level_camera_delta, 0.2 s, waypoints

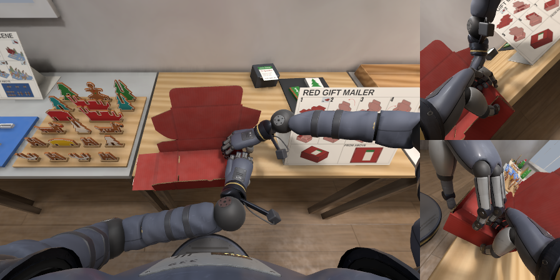R 99 599 337, -10 99 0, -99 -10 -2, 50, tips 15 14 124, 21 79 125, 4 79 126, -12 80 122, -28 82 109. L 113 561 256, 13 91 40, -28 42 -86, 52, tips 15 -13 124, 21 -81 125, 4 -80 125, -12 -81 121, -27 -83 109. Base. Head 0 56. Camera 1448, 0 82 57, 100 0 0

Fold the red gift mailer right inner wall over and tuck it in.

R501520500500500497499t500500500i500500500m500499499r500500500l500499500 L500500501500500500498t499499500i500500500m500500500r500500500l500499500 B500500500
